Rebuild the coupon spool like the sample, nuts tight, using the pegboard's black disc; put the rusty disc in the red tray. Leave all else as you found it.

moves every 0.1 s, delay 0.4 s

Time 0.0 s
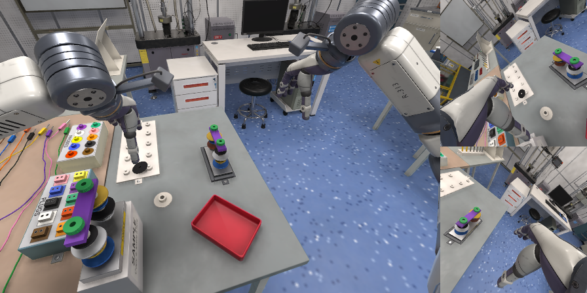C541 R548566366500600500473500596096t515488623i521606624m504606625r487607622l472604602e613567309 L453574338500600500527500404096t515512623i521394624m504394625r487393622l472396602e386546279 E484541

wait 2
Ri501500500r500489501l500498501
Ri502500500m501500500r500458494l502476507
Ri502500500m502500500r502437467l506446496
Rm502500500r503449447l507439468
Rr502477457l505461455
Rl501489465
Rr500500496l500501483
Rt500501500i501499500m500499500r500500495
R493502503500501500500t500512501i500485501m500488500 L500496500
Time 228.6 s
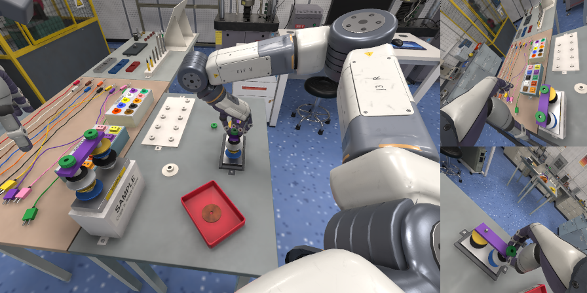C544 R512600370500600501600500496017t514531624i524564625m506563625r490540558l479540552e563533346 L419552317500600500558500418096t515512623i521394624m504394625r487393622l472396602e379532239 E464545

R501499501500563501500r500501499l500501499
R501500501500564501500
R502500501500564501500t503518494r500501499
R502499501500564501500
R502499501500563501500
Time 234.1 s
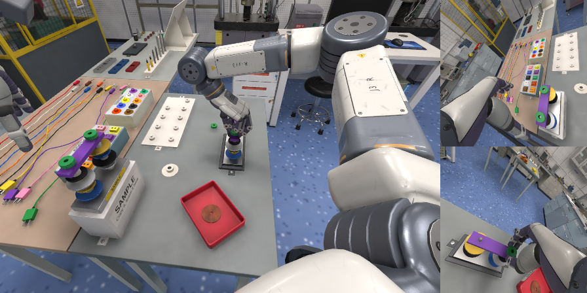C545 R512601370500600501594500466017t515531623i524562625m506565625r491540562l479539556e560534347 L419553317500600500558500418096t515512623i521394624m504394625r487393622l472396602e379532239 E464545

R500500501500559501500r500501498l500501498
R500500501500559501500
R500500501500558500500e541505486
R500500501501559500500t500516495r500501499l500501499
R501501501501559500500
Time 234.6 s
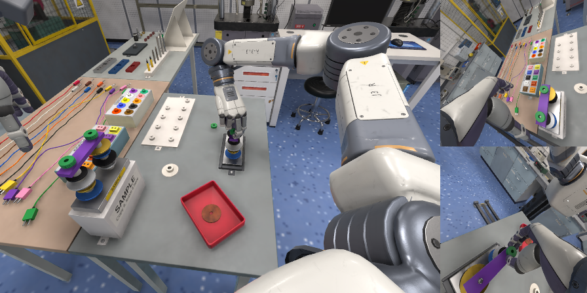C544 R512601370500600500524500403017t515531624i524562625m506565625r490540558l479540553e564538347 L419553317500600500558500418096t515512623i521394624m504394625r487393622l472396602e379532239 E464545

R501500500501559501500
R501500501501558501500r500501499
R500501501501555501500
R500500501501538501500
R500500501
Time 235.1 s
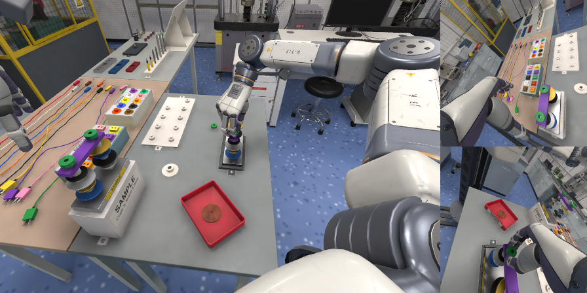C544 R513601370501600499433500426017t515531624i524562625m506565625r490542557l478542552e584541340 L419553317500600500558500418096t515512623i521394624m504394625r487393622l472396602e379532239 E464545

hold
hold
hold
R500500501502497500500t500508498i499495499m500495498
R500499502501490500500t501500500i500500501m500499500
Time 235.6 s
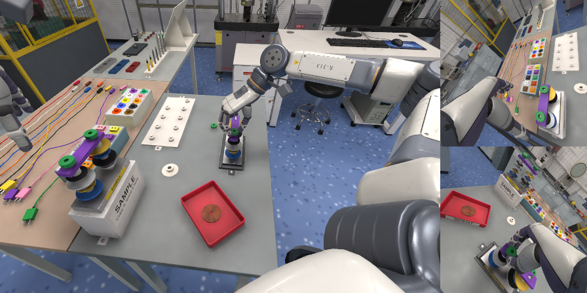C544 R513601370500600499402500480017t515531624i524562625m506565625r490542556l478542551e600547330 L419552317500600500558500418096t515512623i521394624m504394625r487393622l472396602e379532240 E464545

R501499502501471499500t500498500i500502500m500502500
R500499502501452499500t499496500i500504500m500504500
R499499501501440500500t499496500i500503499e453485530
R499500500500437500500
R500499499500436500500
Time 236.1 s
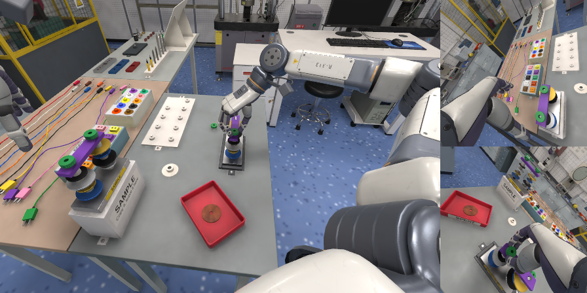C544 R513600370500600499404499472020t516530624i524564626m506566626r490542556l478542551e599546330 L419552317500600500558500418096t515512623i521394624m504394625r487393622l472396602e379532239 E464545

R499500499500437500500e450491520
R499500500501437500500t500499500i500501500r500498503l500499503
R499501500501437499500r500498506
R500500500501437499500r500498506l501497504
R500500500500437499500t500499500i499501500r500500503l501498503e475490504
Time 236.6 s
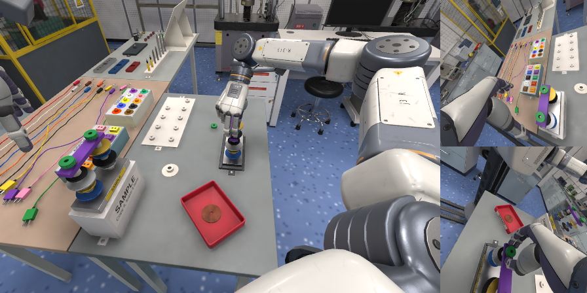C545 R513600370499600500469500405027t515526624i524567625m506569626r490542556l478542551e579541342 L419553317500600500558500418096t515512623i521394624m504394625r487393622l472396602e379532239 E464545

R500500500500437499500r500500502l501499503e481481500
R500500499501437499500r500500502
R500500499501437499500l500500502e499484496
R500500499500438500500r500500502l500500502
R500500500500437500500r500500502
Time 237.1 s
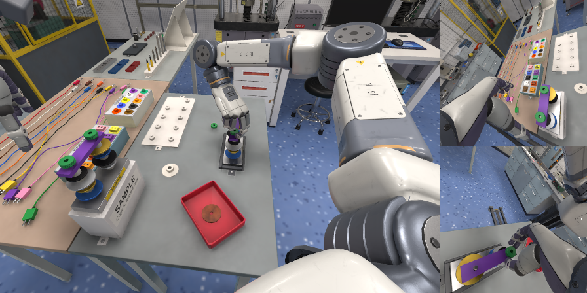C545 R512600370499600500567501426029t515525624i524569625m506569626r490540562l479539556e562538347 L419553317500600500558500418096t515512623i521394624m504394625r487393622l472396602e379532239 E464545

R500501499500441500500e523494493
R500501499500461500500
R500500499500482500500
hold
hold
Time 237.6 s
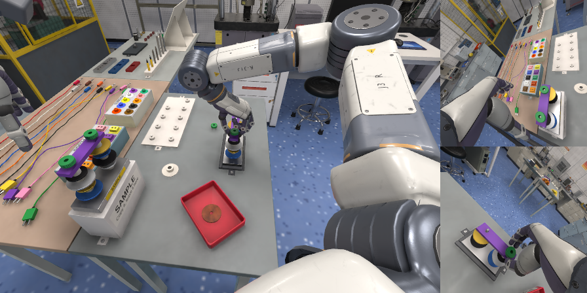C545 R512600370499600500598501520029t514525624i523569625m506569626r490540565l479539559e563531346 L419553317500600500558500418096t515512623i521394624m504394625r487393622l472396602e379532239 E464545

hold
R499500501t501503501i500495500m500494500
hold
R499501501500501499500t500504500i500495500m500494499
R499501500500504499500t500505500i500496500m500499500
R500501500500523500500t500507498i500497499m500496498
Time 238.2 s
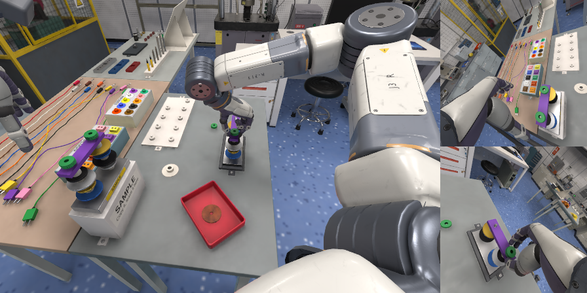C545 R512601369499600500590501544029t514525624i523569625m506569626r490540566l479539559e567530344 L419553317500600500558500418096t515512623i521394624m504394625r487393622l472396602e379532239 E464545

R500500500500544500500t501514496i499494498m499492497r500500497l500501498
R500501501500558500500t502517494i499493497m499490495l501500497
R499500501500561500500m499490496r500500497l501501497e483507505
R500500500500561500500t502517495i499493498m500489496r500500497l501501498
R500500500500562500500t503520493i499490497m500487495r500500497l500500498
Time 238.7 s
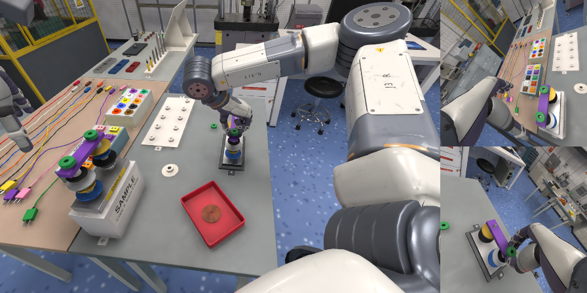C544 R512601370500600500594500535020t515529625i524563626m507565626r490540566l479539559e565531345 L419553317500600500558500418096t515512623i521394624m504394625r487393622l472396602e379532239 E464545

R500500500500561500500t503519493i499491497r500500497l500500498e507508501
R500500500500562500500t502514495i499494498m499490496r500500497l500500498
R500500500500562500500t502515495i498494498m499489496l500501498
R500500500500562500500t503517495i498493498m499488496r500501498l500501498
R499500500501561500500t505519494i498492498m499487495l500501498e539505489
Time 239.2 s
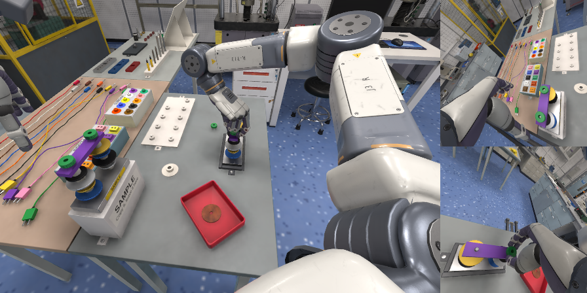C545 R512600370500600500580500441017t515531624i524562625m507564625r490540561l479540555e559534347 L419552317500600500558500418096t515512623i521394624m504394625r487393622l472396602e379532239 E464545

R499500501501558500500t505520493i498491497m499486494r499501498
R499500501500539501500r499501499l500501499
Rt507518494i498492497
Rt509518494r500502499
hold
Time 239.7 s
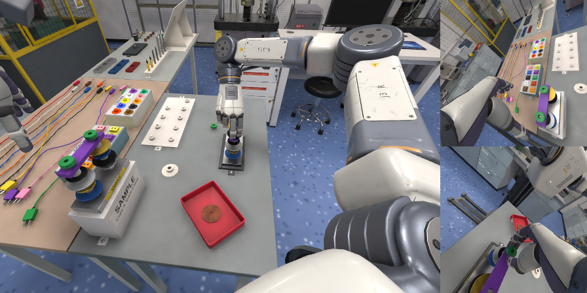C545 R512601370501600500490500401017t513531623i524562625m507565626r491541558l479541552e571538345 L419553317500600500558500418096t515512623i521394624m504394625r487393622l472396602e379533239 E464545

hold
Rt510517495i498493498m499487495
R499500501501500500500t505508498i499497499m500494498
R498499501t500499500i500501500m501500500
Rt500498500i500502500m500502500
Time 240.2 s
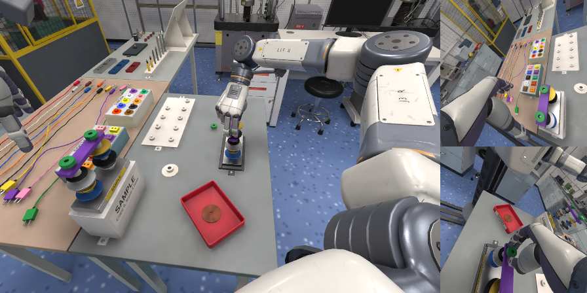C544 R513601370500600499457499410017t511532623i524562624m506565625r490543556l478542551e578540342 L419553317500600500558500418096t515512623i521394624m504394625r487393622l472396602e379533239 E464545

Rt500496500i500504500m500504500
Rt502491500i500509500m499507499r500498502l500499502
Rt503491500i500510500r500497504l501498503
Rt503494501i499508501m500504500r500498506l501498506
Ri499503500m500501500l500500504
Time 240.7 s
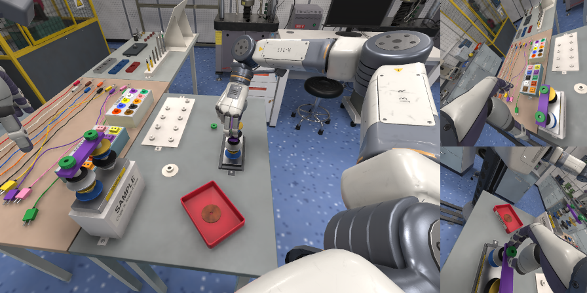C544 R513601370500600499457499410020t511530623i525563625m507567626r490543556l478542551e578540342 L419553317500600500558500418096t515512623i521394624m504394625r487393622l472396602e379533239 E464545

R501500500500485500500t501499501i499500500r500500503l500500503
R501500500501463500500t501500500r500500502l500500502
R499499500501445500500t501500500r500500502e458492514
R499499500500438499500r500500502
R499497500500438499500r500500502l500500501
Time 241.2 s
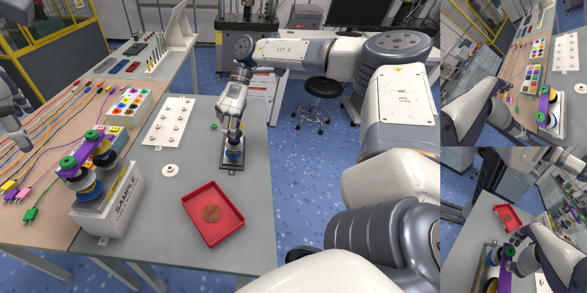C545 R512601370500600500457500410038t514521624i524575625m506574625r490540562l479540556e579539342 L419553317500600500558500418096t515512623i521394624m504394625r487393622l472396602e379532239 E464545

R500497499500437499500r500500502
R501498499500437499500e483489501
R501498500500437499500l501499501
R500494500500453499500
R500489500500475500500
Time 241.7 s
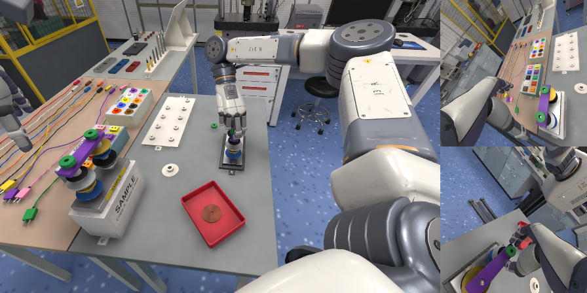C545 R512600370500600500536501407038t515521624i524574625m506574625r490540565l478540558e564536347 L419553317500600500558500418096t515512623i521394624m504394625r487393622l472396602e379532239 E464545

R497484507500487500500e495486497
R493481518500484500500e488480496
R486485533500476500500e478483498
R481496546500471500500e473494502
R479510554500468499500
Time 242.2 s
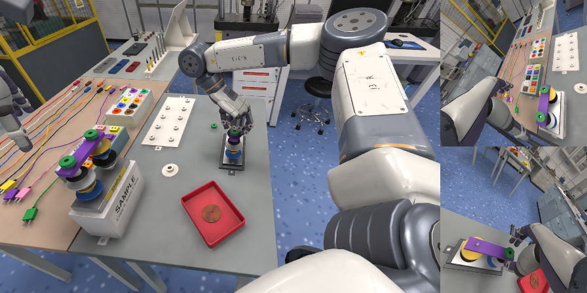C544 R512598370500600500593500464038t515521624i524574625m506574625r490540566l479539560e560532347 L419553317500600500558500418096t515512623i521394624m504394625r487393622l472396602e379532239 E464545

R478520557500465500500
R479528554501463500500
R479533552501462500500
R481540546501463500500
R484547540501465501500e495529506
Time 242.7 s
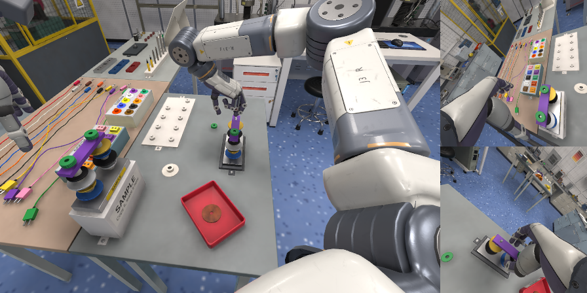C544 R507593384500600500600500498038t515521624i524574625m506574625r490540566l479539560e550527347 L419553317500600500558500418096t515512623i521394624m504394625r487393622l472396602e379532240 E464545

R489548529501468501500e502529506
R494543517501472501500e510523504
R497529507501480501500
R499515501
hold
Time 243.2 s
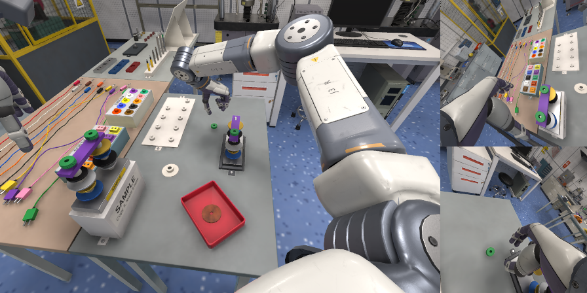C544 R497610410501600499580500560038t515521624i524574625m506574625r490540566l479539560e541537349 L419553317500600500558500418096t515512623i521394624m504394625r487393622l472396602e379532239 E464545

hold
hold
R501511500
R501521500500499500500
R501525500
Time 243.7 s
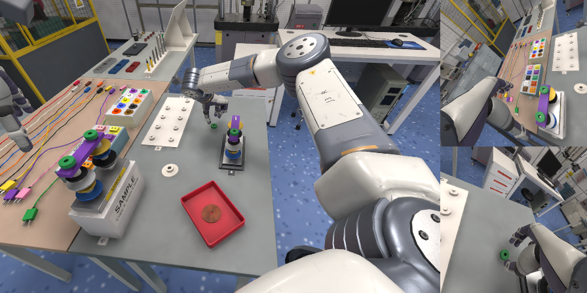C544 R495622415500600500560500580038t515521624i524574625m506574625r490540566l479539560e544543350 L419553317500600500558500418096t515512623i521394624m504394625r487393622l472396602e379532239 E464545

R500520500
R500512500e499510501
hold
hold
hold
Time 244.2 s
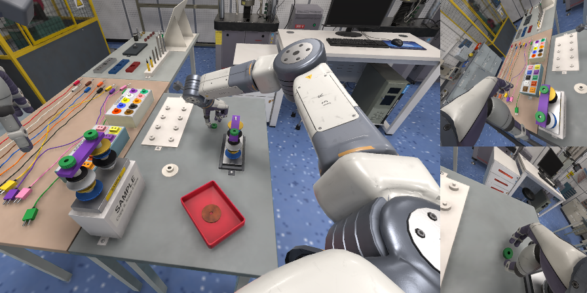C544 R495627415500600500560500580038t515521624i524574625m506574625r490540566l479539560e543547351 L419553317500600500558500418096t515512623i521394624m504394625r487393622l472396602e379532239 E464545

hold
hold
hold
R499499499
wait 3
Rt500506500i500495500m500494500
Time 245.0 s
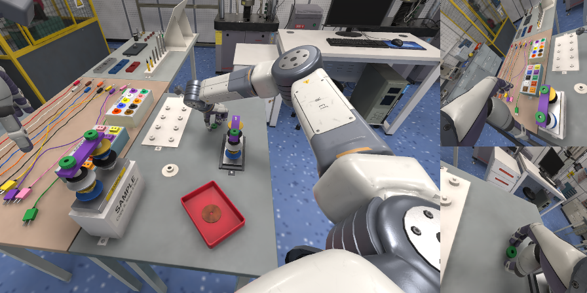C545 R495631415500600500560500580038t515521624i524574625m506574625r490540566l479539560e543549351 L419553317500600500558500418096t515512623i521394624m504394625r487393622l472396602e379532239 E464545

R500501500t500511500i500489500m500488500
Ri500489500
R500500500t500504499i500499500m500498499r500500499
Rt501509497i499498499m500497498r500500497l500500498
Rt501515495i499495498m500495497
Rt501513497r500500497l501500497
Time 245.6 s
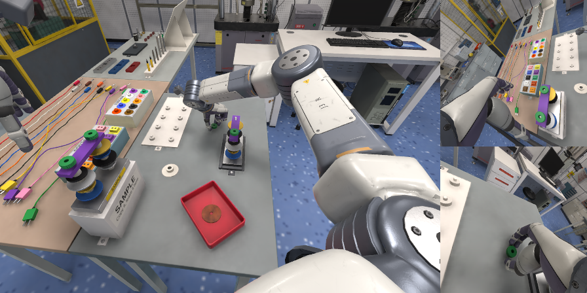C545 R495631414500600500560500580032t515523624i524571625m506571625r490540566l479539560e543549351 L419553317500600500558500418096t515512623i521394624m504394625r487393622l472396602e379532239 E464545

Ri499493498m500493498r500500497
R500498500r500500497l501501497
R500493500t501513496i499492498m499492498r500500497
R500481500t501514496r500500497l500500498
R501469499500498500500i499492498l500500498
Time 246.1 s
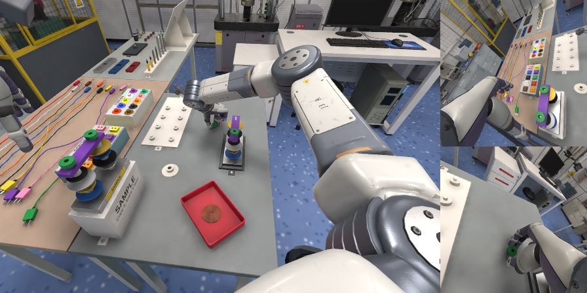C545 R495631414500600500560500580019t515531623i524566625m506565625r490540563l479539557e543549351 L419553317500600500558500418096t515512623i521394624m504394625r487393622l472396602e379532239 E464545

R504460495500489500500m500493497r500501497l500500498
R510457489500478500500t501515495l500501498
R516457481499469500500
R521459474499463500500
R524461470500459501500r499501499l500501499
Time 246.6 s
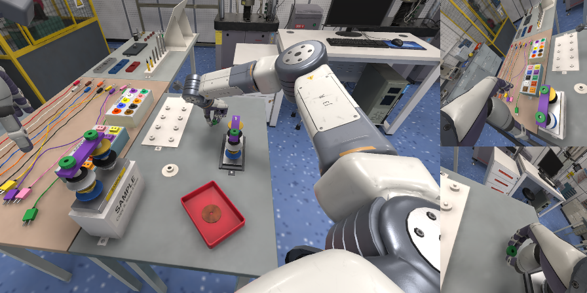C545 R495625414500600500559500581018t515531624i524565625m506564625r490540559l479540554e545546350 L419553317500600500558500418096t515512623i521394624m504394625r487393622l472396602e379532239 E464545

R526463467500457501500
R526466466500458500500
R526468467499460500500r500502499
R522475473499464500500
R516482480500469500500
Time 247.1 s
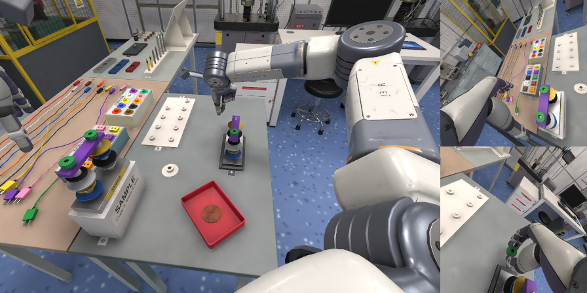C545 R502605405500600500513500599018t515531624i524565625m506564625r490541557l479541552e572537344 L419553317500600500558500418096t515512623i521394624m504394625r487393622l472396602e379533239 E464545

R509491489500481500500
hold
R500500500499498500500
hold
R500500500
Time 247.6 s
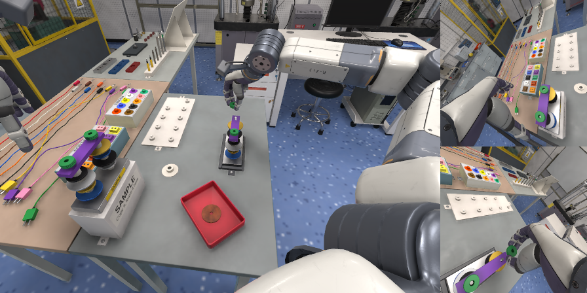C544 R513591392500600500455500590018t515531624i524565625m506564625r490543556l478541551e599544330 L419553317500600500558500418096t515512623i521394624m504394625r487393622l472396602e379533239 E464545

hold
R501505499
R501516498
R502523497
R502523498
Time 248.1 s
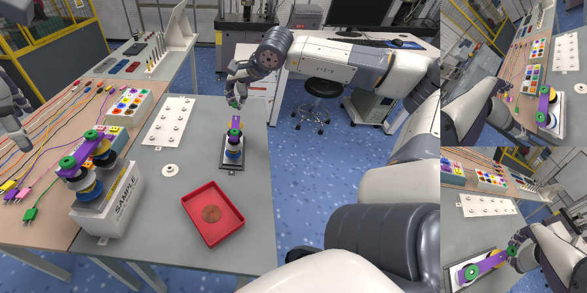C545 R514590390500600500445500583018t515531624i524565625m506564625r490543556l478541551e600545328 L419553317500600500558500418096t515512623i521394624m504394625r487393622l472396602e379532239 E464545

R501517500
R500512500
R499508500500510500500
R499504500500528500500t500514496
R499502500500543500500e479493516
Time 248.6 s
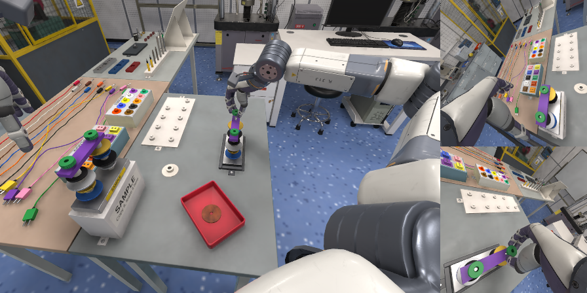C545 R515598389500600500445500583018t515531624i524565625m506564625r490543556l478541551e601546328 L419553317500600500558500418096t515512623i521394624m504394625r487393622l472396602e379532239 E464545

R498500499500553500500
R498500500500560500500
R498500501500562499500
R497500501500563499500e442482528
R498500501500563499500
